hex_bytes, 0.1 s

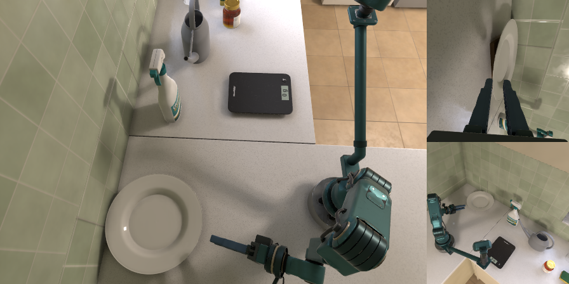R -11 722 55, -88 37 30, -35 -93 12, 18. Camera 793, -3 91 42, 100 3 0

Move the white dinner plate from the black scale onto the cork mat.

7FF83977F8C8803800C59
